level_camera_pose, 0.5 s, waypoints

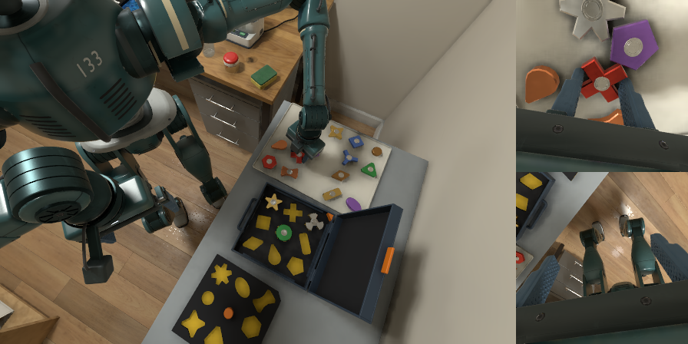R -206 438 77, 0 100 0, -88 0 -47, 110. L 147 710 347, 0 100 0, 66 0 -75, 42. Base. Camera 731, 1 93 37, 100 -1 0
R449609269500600500412500453110 L537677337500600500566500425042 B500500500

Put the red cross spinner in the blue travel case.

L535666326500600500565500424033
